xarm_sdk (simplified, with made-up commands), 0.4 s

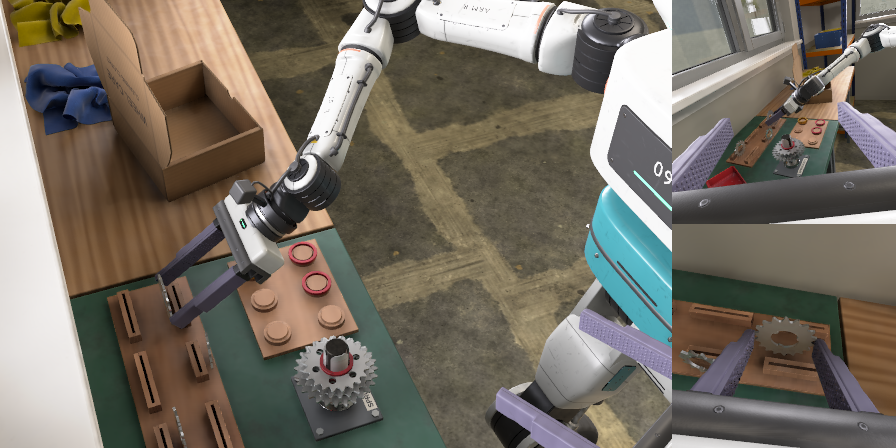R 669 -316 56, 82 -5 -57, -6 -100 0, 71. L 399 145 329, 35 -93 -14, -94 -35 -4, 128. Camera 819 542 1099, -29 -62 -73, -91 42 0
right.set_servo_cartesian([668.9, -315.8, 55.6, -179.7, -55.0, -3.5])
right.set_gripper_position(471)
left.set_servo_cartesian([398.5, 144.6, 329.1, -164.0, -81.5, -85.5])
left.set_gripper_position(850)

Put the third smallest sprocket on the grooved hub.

right.set_servo_cartesian([653.0, -291.5, 113.7, -163.0, -47.8, -28.3])
right.set_gripper_position(427)
left.set_servo_cartesian([398.1, 144.8, 328.8, -163.8, -81.5, -85.7])
